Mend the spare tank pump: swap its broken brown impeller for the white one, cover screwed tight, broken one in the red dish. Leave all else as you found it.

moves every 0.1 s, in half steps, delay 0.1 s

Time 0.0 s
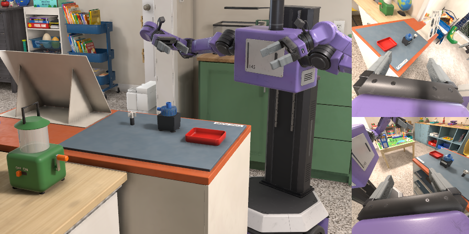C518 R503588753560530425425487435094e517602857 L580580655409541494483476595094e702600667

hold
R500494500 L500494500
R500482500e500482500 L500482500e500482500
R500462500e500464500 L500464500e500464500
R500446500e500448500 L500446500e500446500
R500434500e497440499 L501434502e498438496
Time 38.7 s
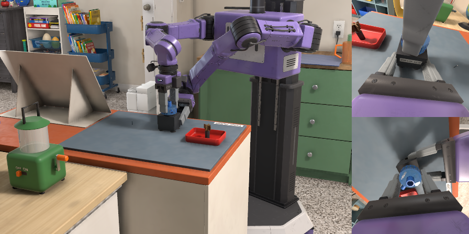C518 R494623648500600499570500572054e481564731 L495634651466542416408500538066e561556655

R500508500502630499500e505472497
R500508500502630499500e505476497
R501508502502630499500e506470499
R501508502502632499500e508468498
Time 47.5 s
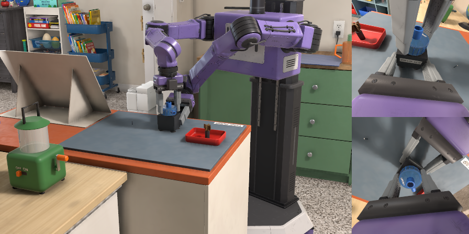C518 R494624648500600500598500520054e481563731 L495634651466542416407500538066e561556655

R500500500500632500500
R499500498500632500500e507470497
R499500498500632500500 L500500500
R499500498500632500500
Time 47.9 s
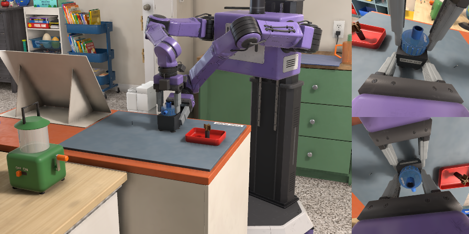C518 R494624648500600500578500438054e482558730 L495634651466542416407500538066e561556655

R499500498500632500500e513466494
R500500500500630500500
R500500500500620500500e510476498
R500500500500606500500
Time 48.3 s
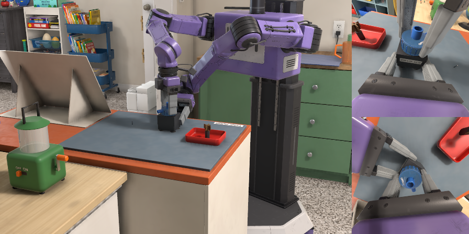C518 R494624648500600500522500403054e485552729 L495634651465542416408500538066e561556655

R500500500500586500500
R500500500500570500500
R500500500500562500500e505488497
R500500500500556500500
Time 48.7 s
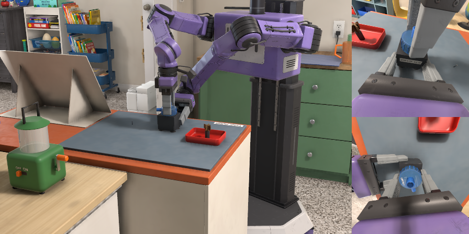C518 R494625648500600500469500405054e486549729 L495634651465542417408500539066e561556655

R500500500500540500500
R498500501
hold
R500500500500506500500
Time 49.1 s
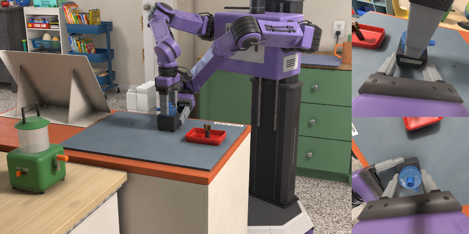C518 R494624648500600500455500411053e487548729 L495634651464542417408500540066e561556654

hold
hold
R500500500500506500521 L500500500500496500522
hold
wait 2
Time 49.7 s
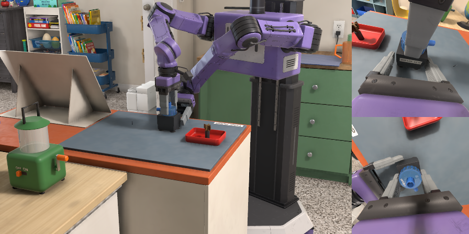C518 R494624648500600500453500412061e487548729 L495635651465543417408500539088e561556655

hold
R500500500500500500500
R500496500 L502498504
R500472500 L509490520
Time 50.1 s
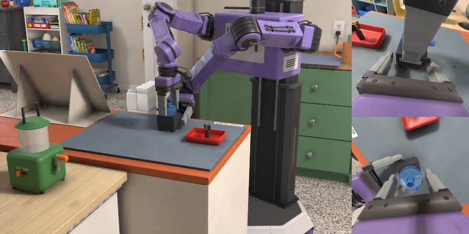C518 R494624648500600500453500412074e487548729 L495634651465542416408500538088e561556655

R498442501 L519478542e497484512
R492414506493500503500 L531462563504500498500e500470513
R483404515485500507505 L539450570509500496500e506458508
R466416527475500514500 L543444555520500491500e524446485
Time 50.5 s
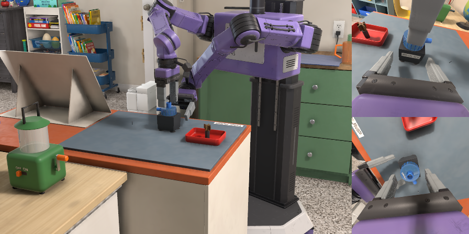C518 R492611649498600495453494412079e486541733 L500628661465545418408500539088e561551657

R452436535466500518504 L546440532530498488500e543448456
R444452541462500522500 L545440512537498485500
R442458542458500524503e456470615 L546440503541498483500
R445458543458500524500 L545442501541500483500
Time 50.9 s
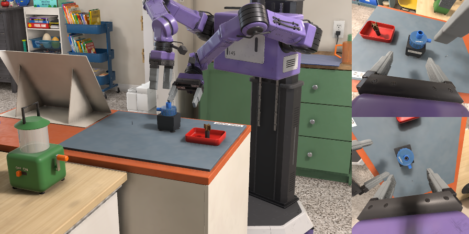C518 R484603655486596476455472415086e479533750 L507619664470562427408500538088e569543648

R449460541461500520500 L543444502539500484500
R457466535468500517500 L534452502531500486500
R468474526475500514500 L525464502524500489500
R481486516 L515480500
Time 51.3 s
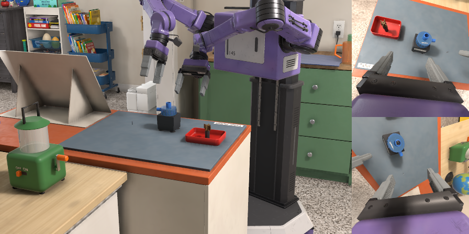C518 R476597661476587456459450423086e475531766 L513611665475577441408500539088e580539639

R492494506493500503500 L506490499
L502498499
R500500500
hold
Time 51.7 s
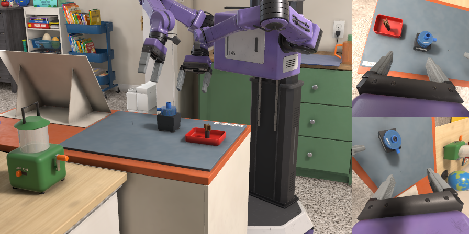C518 R475596662475585453460447425086e475531769 L514610665476579443408500539088e581538638

hold
hold
hold
hold
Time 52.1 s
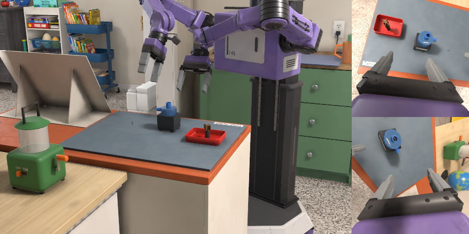C518 R475596662475585454460447425086e475531769 L514610665476579443408500538088e581538638

hold
hold
hold
hold
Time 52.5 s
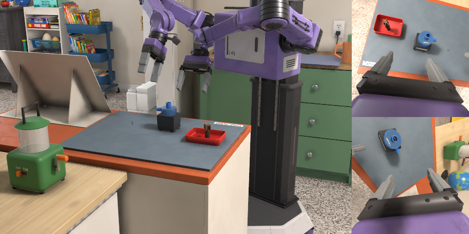C518 R475596662475585454460447425086e475531769 L514610665476579443408500538088e581538638

done
